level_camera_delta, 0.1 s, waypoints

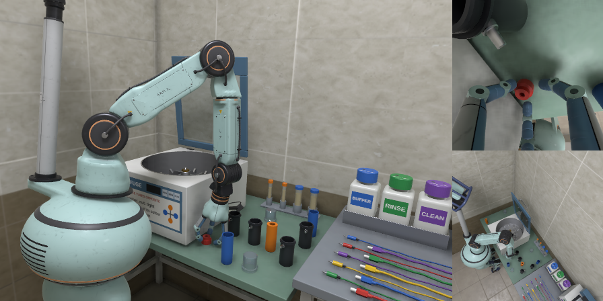R -37 558 1006, -20 97 13, -6 12 -99, 44, tips 0 -30 147, 26 15 146, -26 15 147. Base. Camera 1296, 1 24 97, 100 -4 0

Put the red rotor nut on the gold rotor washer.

R500500500500499499499t500501500i500500500m500500500 B500500500
